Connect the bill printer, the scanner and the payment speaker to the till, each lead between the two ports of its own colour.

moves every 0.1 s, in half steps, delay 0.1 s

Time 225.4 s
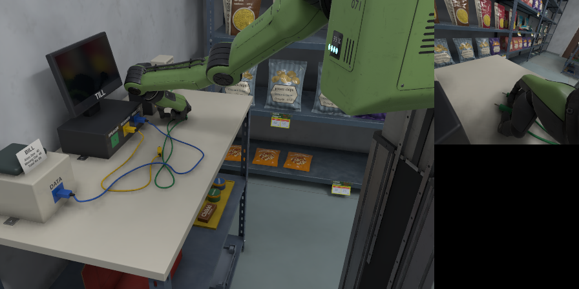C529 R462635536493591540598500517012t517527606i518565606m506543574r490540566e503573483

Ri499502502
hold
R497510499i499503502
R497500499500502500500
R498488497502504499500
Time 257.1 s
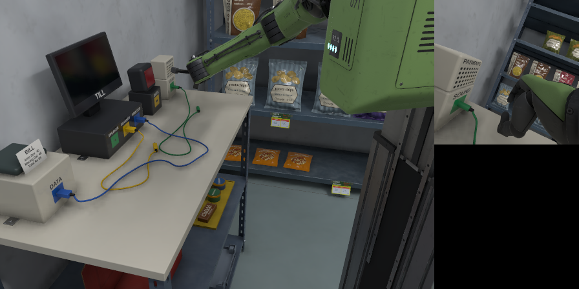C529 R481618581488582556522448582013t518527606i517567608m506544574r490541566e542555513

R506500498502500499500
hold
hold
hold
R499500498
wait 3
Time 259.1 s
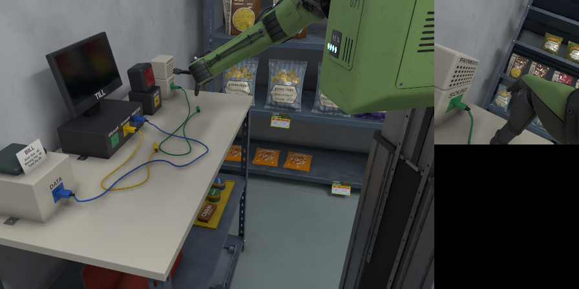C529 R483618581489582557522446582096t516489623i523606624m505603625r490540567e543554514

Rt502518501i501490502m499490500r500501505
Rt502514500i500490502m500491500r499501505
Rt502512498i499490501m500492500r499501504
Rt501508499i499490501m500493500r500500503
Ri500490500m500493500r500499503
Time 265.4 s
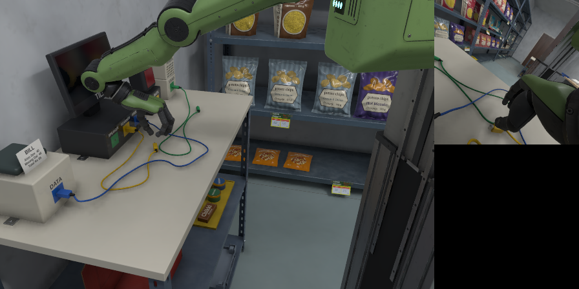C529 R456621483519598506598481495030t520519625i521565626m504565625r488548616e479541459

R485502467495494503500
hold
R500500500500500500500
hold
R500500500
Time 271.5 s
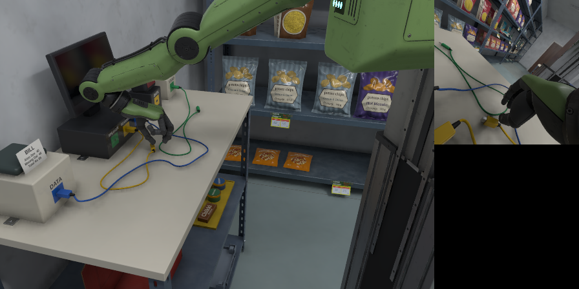C529 R457625480520598502598480509019t515530625i524563625m506564625r490540566e483550457

R496506519497490507500
R498510516497490507500
R496512505500494507500
R494508499502496506500
R493502497
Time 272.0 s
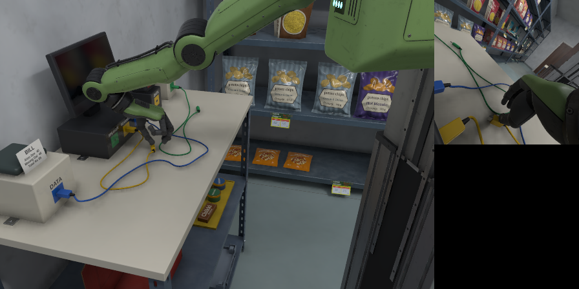C529 R455627482515599502598485516018t515530624i524563625m506564625r490540566e486554458

R493500497501498504500
R491500497501498504500
R491500497501498504500
R489498495502498506500
R489500495502496506500
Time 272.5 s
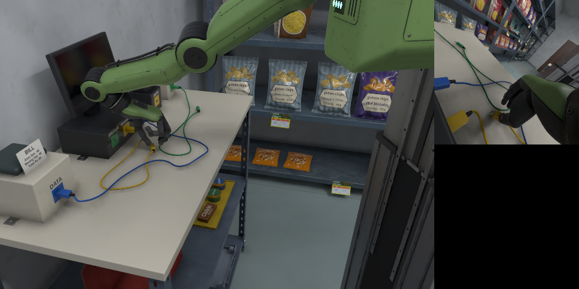C529 R453627482511599503598489518018t515530624i524563625m506564625r490540566e487555458

R491504497503496508500
R491506497504494509500
R492506496502494511500
R493506497503492512500
R493508497504492514500
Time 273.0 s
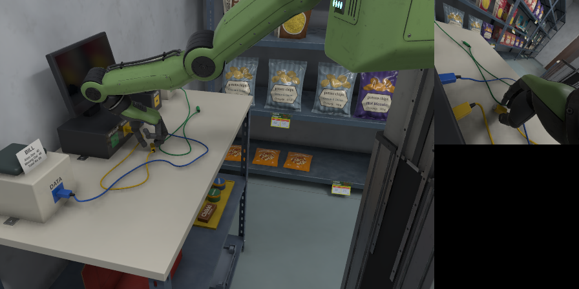C529 R450628481502600506597496522018t515530624i524563625m506564625r490540566e491560457

R496510498502494511500
R493512497
hold
hold
Rm500498502
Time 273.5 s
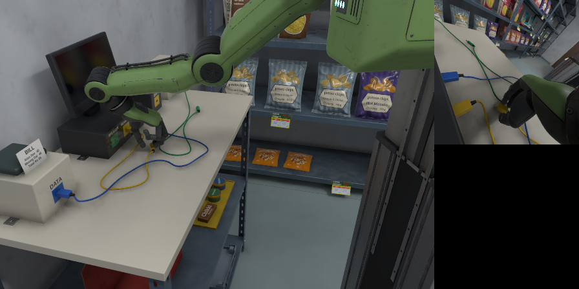C529 R450629481497600507597501526019t515530624i524564625m506565624r490540566e495563458

hold
R496510501500502500500t500504500i500496500m500497501
R496502501498506494500t500505500i500495500m500496501
R497492502497510488500t500505500i500495500m500496501
R502486503496510486500t500505500i500495500m500495500
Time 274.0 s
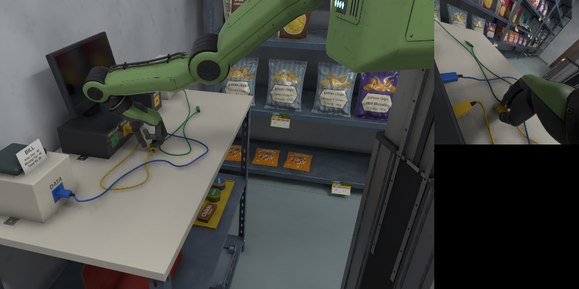C529 R449628481500600506597498523012t515534625i524560625m507563626r490540566e493562458

R511486505496510486500t500505500i500495500m500494500
R515492504497508488500t499505500i500495500m500494500
R512496504t499505500i500495500m500494500
R507502503t500504500i500496500m500494500
R504506502t501509497i499496498m499496498r500500499
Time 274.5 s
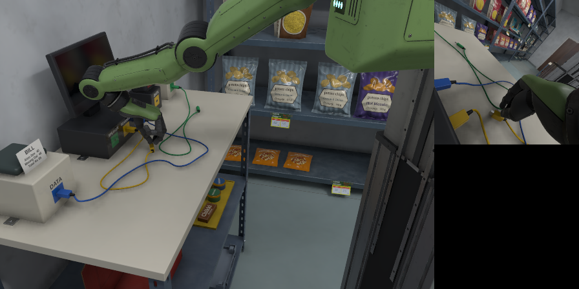C529 R452626482510599503598489517000t515541625i524553626m507554626r490540566e487555458

R503510501501498502500t502519492i497491496m499491495r500500497
R502510499502496503500t502521491i497490496m499490495
R501506497502496503500t501511496i499494498m500495497r500500497
Rt501502500i500498500m500499500r500500497
Rt501502499r500500497
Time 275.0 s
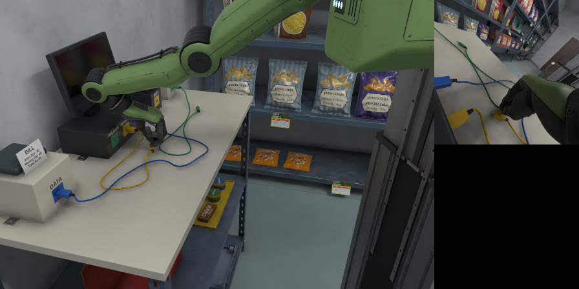C529 R453628482508600505598491519000t515545624i524551625m507552625r490540563e489558458

R500502500m499499500r500500497
Rt501502499m499499499r500501499
Rt501506497i499496498m499497498
R500500500t501508497m500496498r500501501
R500496500499502498500t501503499i500499499m500499499r500500503
R500494500498502497500t500496500i500504500m500503500r500499505
R497494499499502498500t500493501i501505501m500505501r500499505
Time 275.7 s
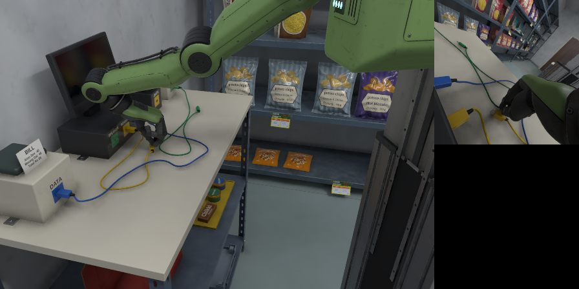C529 R453628482509600504598491519000t515544623i524551625m506552625r490541561e489557458

Ri500504501
R500500500i500502500
R502504499501498502500
R502508499502496503500
R502510499502496503500
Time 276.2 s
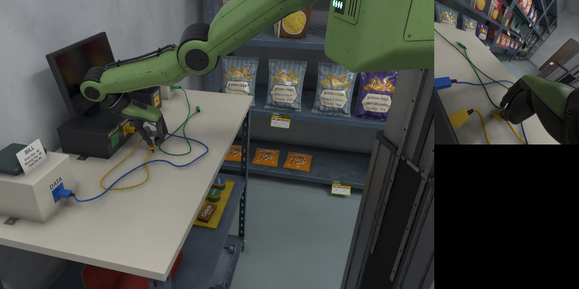C529 R452627482509600504598490518004t515537624i524556626m506556626r490540566e489557458

hold
hold
R500504500500500500500
hold
hold
R499504498501498502500
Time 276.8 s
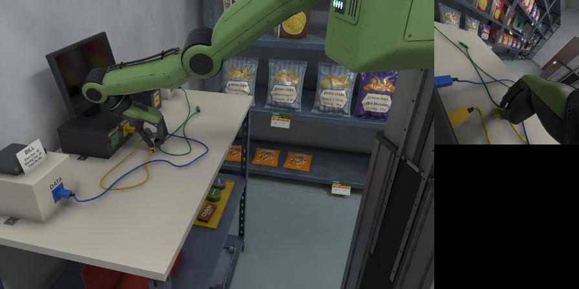C529 R452628482507600505598492520003t515538624i524556626m506556626r490540566e490559458

R493504497502496506500
R491504497503496508500
R492504498502496506500
R492504498500496507500t500498501
R491504497500496507500
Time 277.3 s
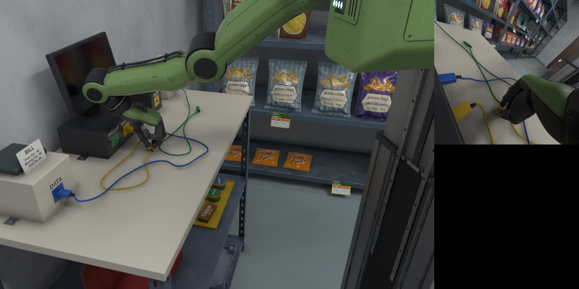C529 R450629481501600506597497523003t515538624i524556626m506556626r490540566e492561458

R492504496t501498501
R493504497499500503500
R492504498t501500500m501499500
R492504498t500501500m501499500
R492504498498500501500t500502499
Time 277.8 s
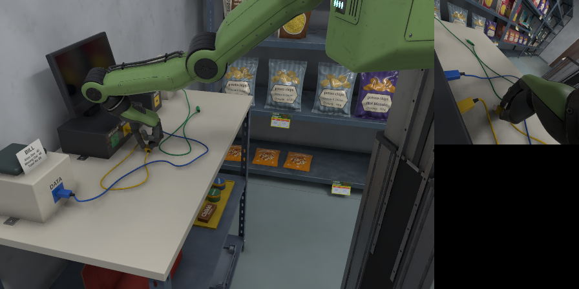C529 R448629480498600506597501524006t516535625i524556626m506556625r490540566e492561457

R493506500
R494506499m500501500
R494508499499502503500
Ri499499500m500502501
hold
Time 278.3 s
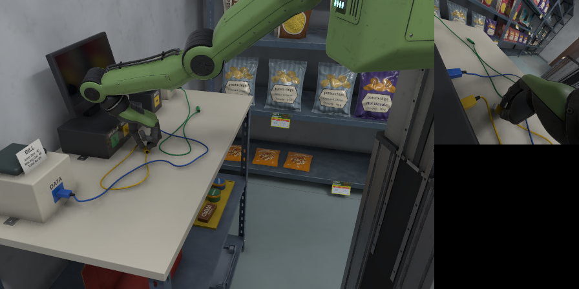C529 R447630480497600505597502523004t516537624i524557626m507556625r490540566e490559457

R497508499
Ri499498499
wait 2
Rm500502502
R500504500500500500500i501501500
R500498500m500503502
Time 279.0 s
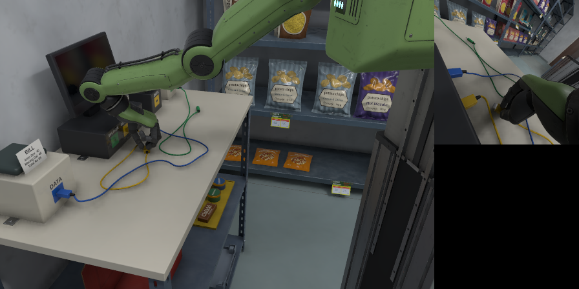C529 R447630480497600505597502523003t516537624i523555625m506555624r490540566e490559457

R501496502502500499500
R507496503
R509496503502500499500
R507498503i500500501
Rm500499500
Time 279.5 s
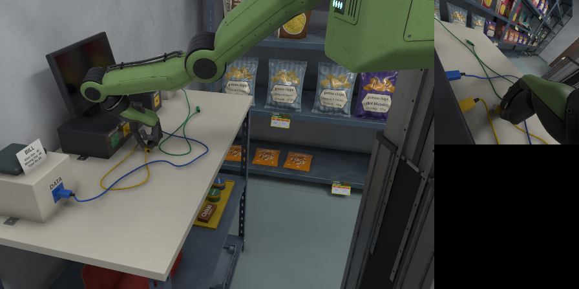C529 R448629481498600507597500523005t516537624i524556625m506558626r490540566e492561457

Rm500498499
hold
hold
hold
hold
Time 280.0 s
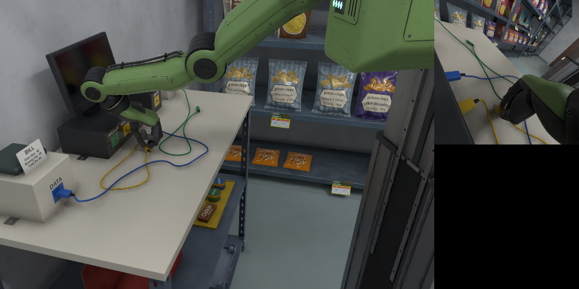C529 R448629481498600507597500523004t516537624i524556626m506556625r490540566e492561457

hold
R497502499497500499500
R494504499
R493504497497500499500
R493506497
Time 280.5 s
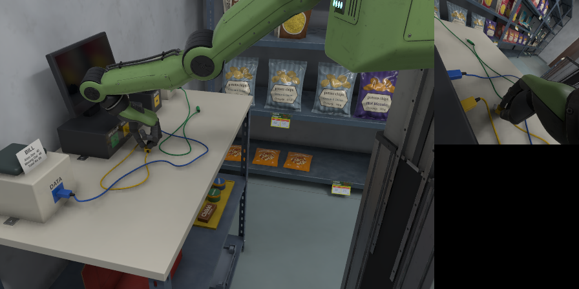C529 R447629481498600505597500523003t516537624i524556626m506556625r490540566e491559457

R494504499498500501500
R497504499
hold
Rm500501500
Ri500501499
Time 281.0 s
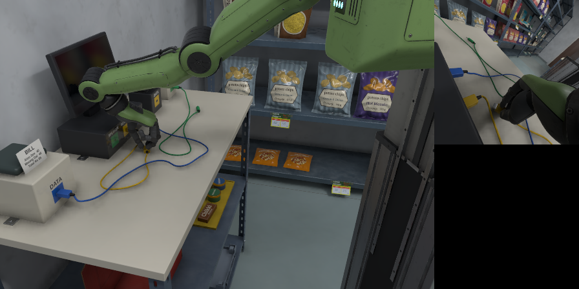C529 R446629480498600504597501523003t516537624i524556626m506556625r490540566e489558457

Rm500501501
hold
hold
R503504501500502500500t499505500i500497501m500496501
R504504502501502497500m500496500
R504504502t500505500i500495500m500496500
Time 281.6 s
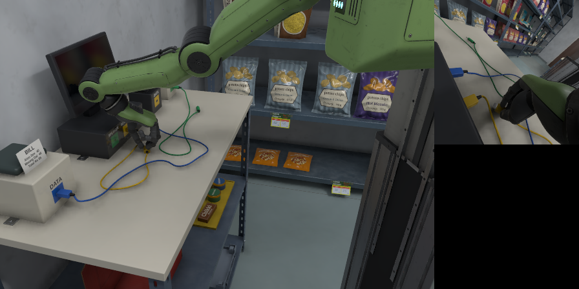C529 R447630480498600504597501523002t515538624i524556625m506554625r490540566e489557457

R504504502t500504499i499498499
Rt501513495i498493497m499494497r500500498
R503502501t503524489i497489495m499490494r500500497
Rt504529485i497486494m499486492r500500497
Rr500500497
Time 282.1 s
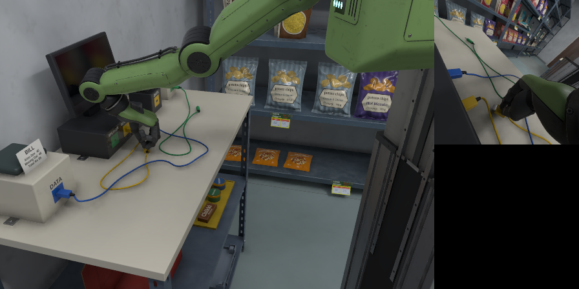C529 R447630481499600504597500522000t515544623i523551625m506550624r490540564e489558457

R502502499500500500500r500500497
Rr500500497
Rt503521488i494489495m500492495r500501497
Rt502518490r500501497
Rt503513492i496491495m500498499
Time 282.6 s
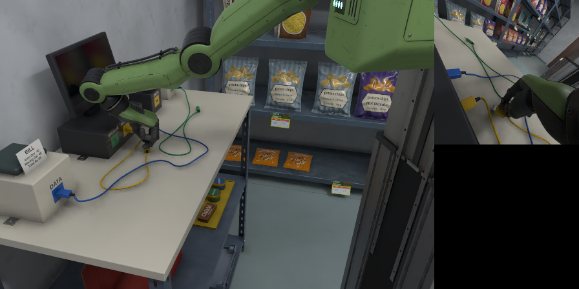C529 R448630481499600505597499522000t516555619i524549624m505541619r490541559e489558457

R501502502t502503498i500496498m500505503r500499502
R502502503t501488503i501505500m501514506r500499506
Rt500480505i502510502m501518507r500499508
R504502502t499479505m500518508
R503500501503500501500i502508503
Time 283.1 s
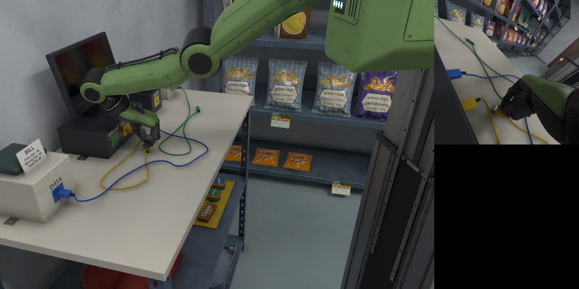C529 R448630481500600505597499522000t515554618i524551624m505542617r490540563e490558457

Ri502508503
R502502499500500500500t498481505m499517509
Rt498491502i500502500
Ri499500500m500505502
R500504500t500498501m501505502
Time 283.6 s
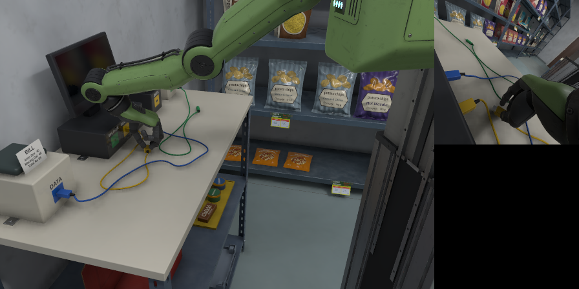C529 R448630481499600506597499522008t514534623i526560627m504556625r490540566e491559457

Rt500500501i499499500m501501500
Rt501501501
Ri499500499
Rt502501501i499500499m501499499
hold
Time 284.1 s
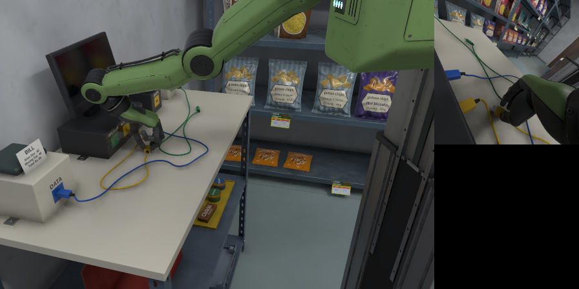C529 R448630481499600505597499522010t514534624i524559626m505560626r490540566e491559457

hold
R498502501t502495500i500504500m500504500
Rt502494500
R498502501500500500500t502494500
R497504499t501496500
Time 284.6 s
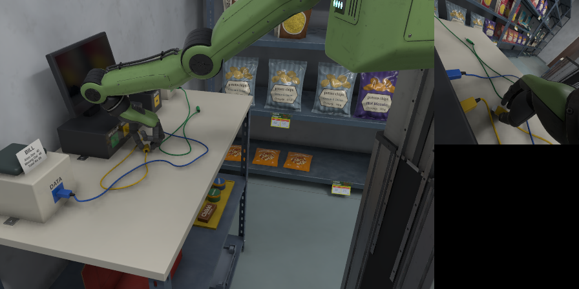C529 R448630481499600505597500522017t516530625i524563626m506563625r490540566e490559457

R497504499m500501500
R498506501500500500500
R500506500500500500500t500500499
R500504500t499501500
R500504500t499502500
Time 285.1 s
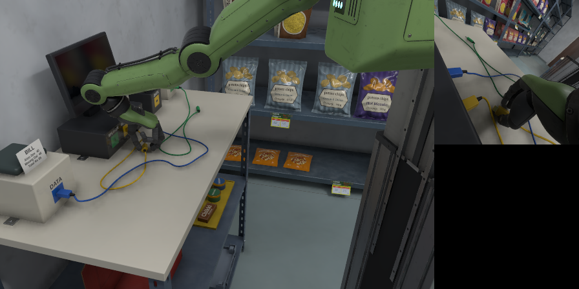C529 R447631481498600505597500522021t516527624i524563626m506564625r490540566e489558457

Rt499503500
hold
hold
Rt500502500
hold
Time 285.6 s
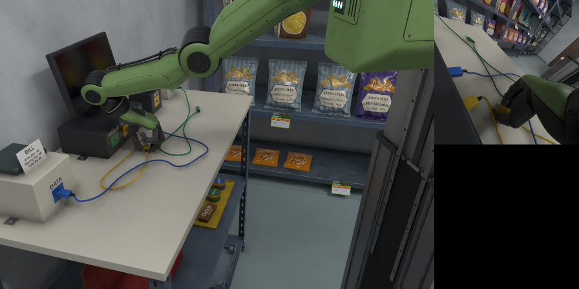C529 R448632481498600505598501522019t515530625i524563626m506564625r490540566e489557457

hold
hold
R502498499t499501499
R504496499t499500499
R507496500502500499500
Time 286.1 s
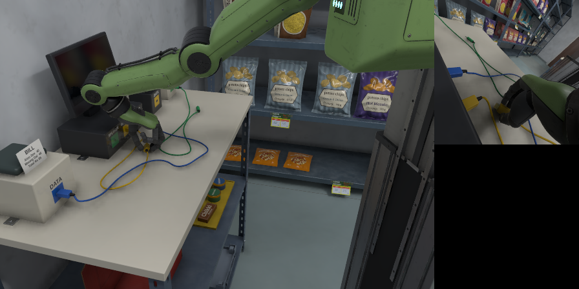C529 R448631481499600505597500522017t515531624i524563626m506564625r490540566e489558457

R508496502502500499500t500499500
R507498503
R506500501502498499500
R506502501t501500501
R503506501
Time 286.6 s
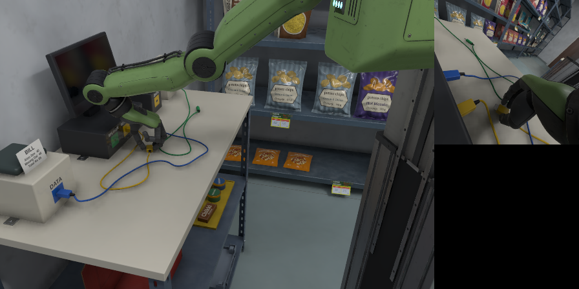C529 R449631482499600506597499523018t515530624i524563626m506564625r490540566e492560457

R500506500500500500500
R499506498
R499506498
R500504500500500500500
R500502500
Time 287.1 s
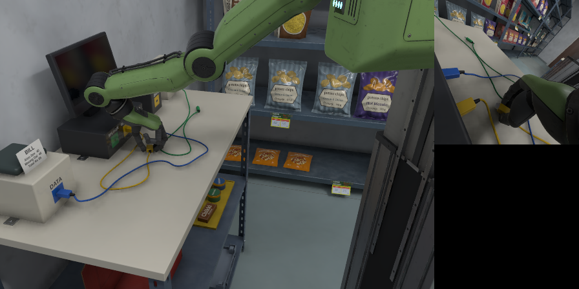C529 R450632482499600506597499523018t515530625i524563626m506564625r490540566e491560457

hold
Rt499500499
hold
Rt500505500i500495500m500496500
Rt500504500i500494500
Rt500499500i500499499m500495500
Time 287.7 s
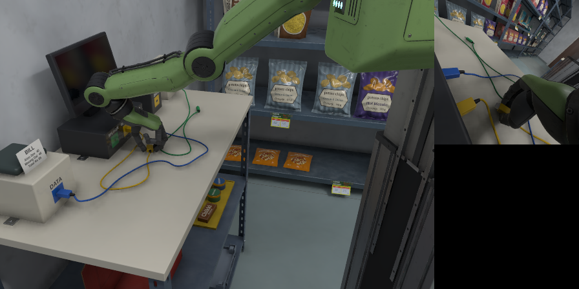C529 R450632482499600506597499523017t515531624i524563626m506563625r490540566e491560457

Rt501507498i499496498m500498499
Rt502520494i498491497m500494497r500501498
Rt503530488i498486495m499489494r500500497
Rt504532486i498484494m499487494r500500497
Rr500500497
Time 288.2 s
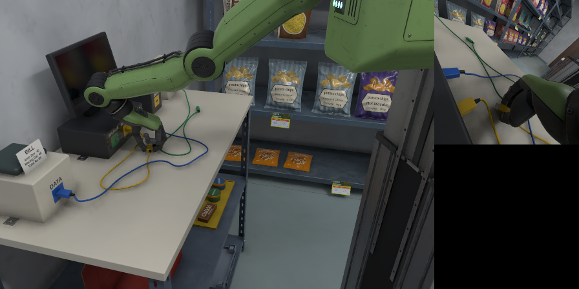C529 R449632482499600506597500523013t515533624i524560625m506560625r490541564e491560457

Rt504530487i497484494r500500497
Rr500500497
Rr500501497
hold
R500492500r500501497
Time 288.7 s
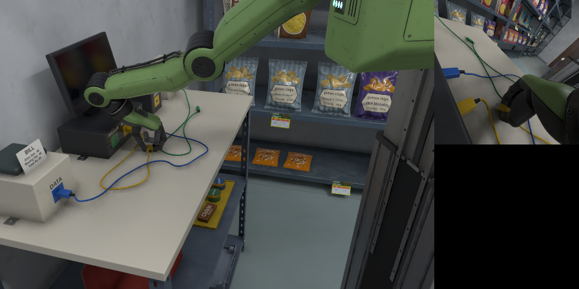C529 R450632482499600506597499523012t515533624i524560625m506560625r490541559e491560457

R500482500501500497500
R498468501500506493500
R499458503501516487500r500501499
R510462515504524485500
R523474531509528484500
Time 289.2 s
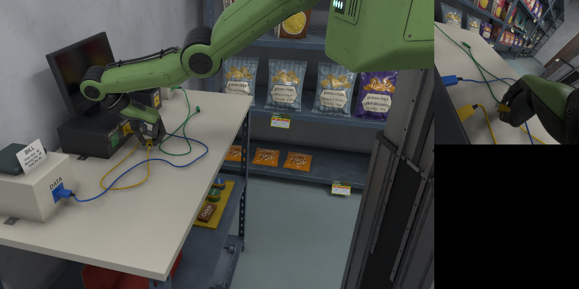C529 R450626482504600506598495518012t515533624i524560625m506561625r490542556e489557458

R539480551511532483500
R551478567511534483500
R560478580508528487500
R560480590504520492500
R549484599504508499500
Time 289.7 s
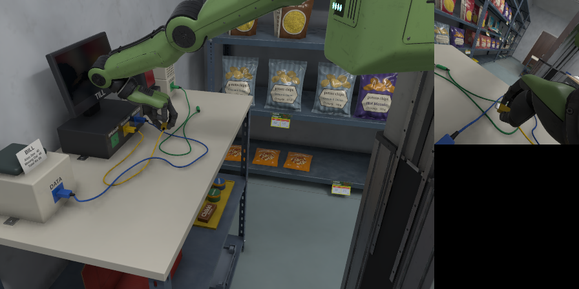C529 R461620497521597511598481489012t515533624i524560625m506561625r490543556e482544466

R534488605505494504500
R518494603506476508500
R509498597504462509500
R506500578503454508500
R505500559502450503500
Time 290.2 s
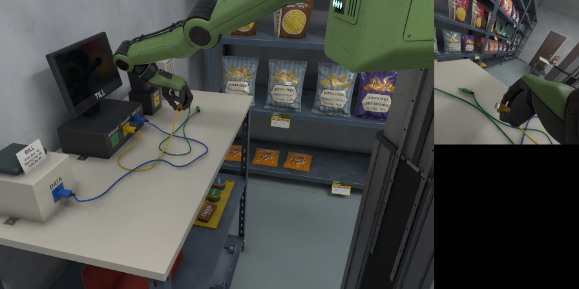C529 R469618524515598516599485500012t515533624i524560625m506561625r490543556e493548479

R507498546503448501500
R505496537502448499500
R505494530503450498500
R507490524504450495500
R506488520504450495500
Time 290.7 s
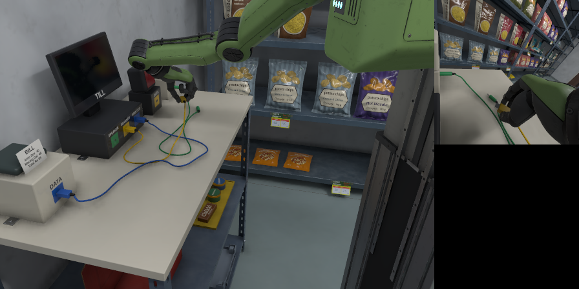C529 R470617537505597522588485544012t515533624i524560625m506561625r490543556e511559487

R507488517504450492500
R509488513503450491500
R509486513505452489500
R508486512505454489500
R507486507505460489500
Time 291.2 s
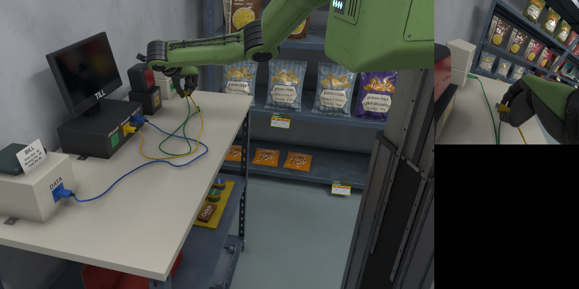C529 R472614541501596527558477578012t515533624i524560625m506561625r490543556e528561496

R505488504504468492500
R504492502503476493500
R503496501502486496500
hold
hold
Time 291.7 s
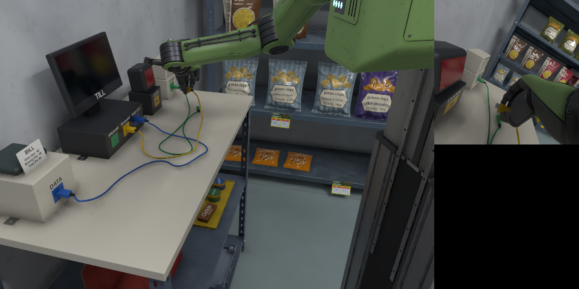C529 R473611543500595531533470590012t515533624i524560625m506561625r490543556e537558501

hold
R499504498
R500518500e499518498
R500532500e498534501
R500538500e498540501
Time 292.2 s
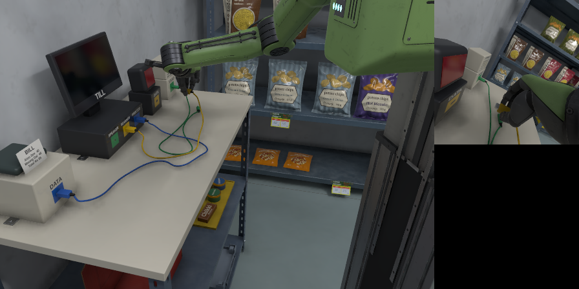C529 R473614543500595531533470590012t515533624i524560625m506561625r490543556e537559501

R497528499e498530501
hold
hold
R502498499
hold
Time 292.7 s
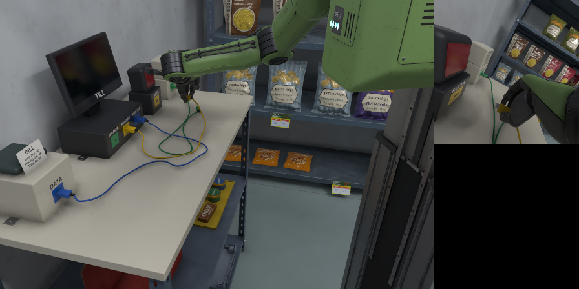C529 R473618543500595531533470590012t515533624i524560625m506561625r490543556e537565501

hold
hold
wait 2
R479506509494500499500
R457512519488500501500
R446514519486498500500
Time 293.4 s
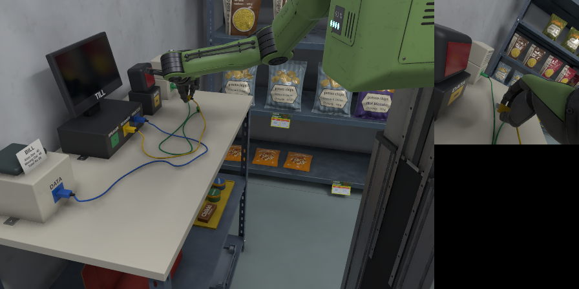C529 R472619543500595530533472590012t515533624i524560625m506561625r490543556e536566500

R448516515484498501500
R447514518486496504500
R447514518486496507500
R457508514490496507500
R469504508493498504500
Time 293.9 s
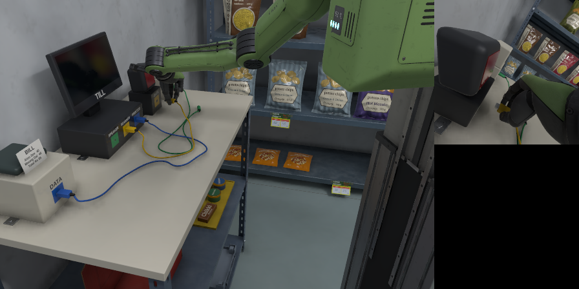C529 R457623548498599516531485594012t515533624i524560625m506561625r490543556e521566494

R486502504
hold
hold
hold
R500498500500500500500
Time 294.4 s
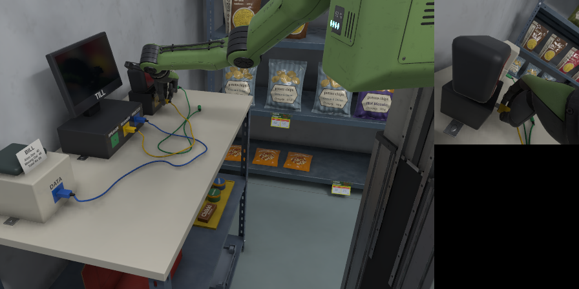C529 R453624549496599513531489595012t515533624i524560625m506561625r490543556e516565493

hold
hold
R500500500
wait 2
R496500501
R491500501498500501500
R491500501498500501500
R492500503498498501500
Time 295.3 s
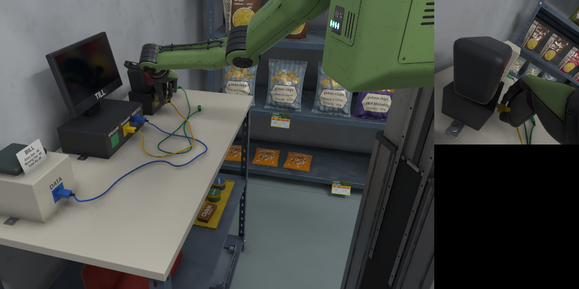C529 R452624549495599512531490595012t515533624i524560625m506561625r490543556e515564493

R494500502
R494500502499500503500
R491498501499500503500
R489498502
R488498501498498501500
